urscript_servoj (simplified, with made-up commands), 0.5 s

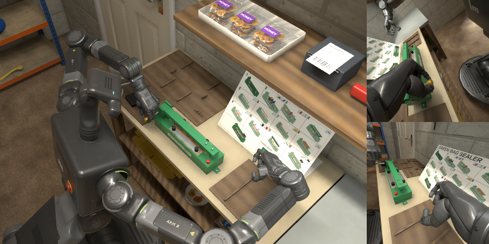R joints 118 64 -102 75 148 -75 -37, 526 -303 944, -28 44 -85, 64 75 18, 21, tips 16 22 106, 17 72 108, 6 43 74, -10 40 66, -22 39 59. L joints 121 66 -93 138 113 -57 -5, 319 125 903, -6 -1 -100, -23 97 0, 5, tips 15 -31 124, 16 -58 125, 7 -45 63, -10 -43 55, -22 -42 51. Torso joints 155. Base. Camera -15 -746 2000, 32 55 -77, 86 -51 0
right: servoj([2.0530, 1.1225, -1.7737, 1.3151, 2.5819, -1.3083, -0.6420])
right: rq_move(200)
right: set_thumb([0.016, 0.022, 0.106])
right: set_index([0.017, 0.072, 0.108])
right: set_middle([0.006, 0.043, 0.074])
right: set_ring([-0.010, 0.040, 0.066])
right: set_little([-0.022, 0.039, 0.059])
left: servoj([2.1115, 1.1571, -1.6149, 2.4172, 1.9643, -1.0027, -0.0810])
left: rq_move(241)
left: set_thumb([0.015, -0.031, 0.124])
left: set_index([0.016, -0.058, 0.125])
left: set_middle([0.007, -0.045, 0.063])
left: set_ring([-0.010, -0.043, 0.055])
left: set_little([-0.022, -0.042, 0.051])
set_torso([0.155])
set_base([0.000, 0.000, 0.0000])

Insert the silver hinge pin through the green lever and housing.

right: rq_move(201)
right: set_index([0.016, 0.072, 0.107])
right: set_middle([0.006, 0.044, 0.073])
right: set_little([-0.021, 0.039, 0.060])
left: servoj([2.1040, 1.1698, -1.6036, 2.4107, 1.9814, -1.0107, -0.1441])
left: rq_move(255)
left: set_thumb([0.017, -0.049, 0.119])
left: set_index([0.019, -0.043, 0.119])
left: set_middle([0.006, -0.044, 0.063])
left: set_ring([-0.010, -0.043, 0.056])
left: set_little([-0.021, -0.041, 0.051])
set_base([0.000, 0.000, -0.0002])
